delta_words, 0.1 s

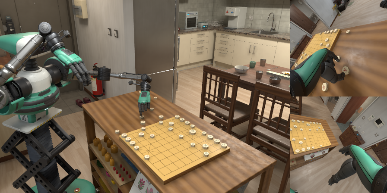R -288 323 926, 0 100 0, 93 0 -37, 96, tips 15 -12 123, 21 106 124, 4 106 125, -13 107 122, -28 104 102. L -32 703 1363, 0 100 -1, 16 1 99, 27, tips 15 -17 124, 15 -76 125, 7 -44 75, -10 -40 66, -21 -39 60. Base. Camera 751, -1 40 92, 100 2 0

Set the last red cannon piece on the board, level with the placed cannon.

R near 1 L left 1 down 4 away 13 cw 3 tipright 1 open 1t500500500i500500500m500500499r500500500l500500500 B500500500
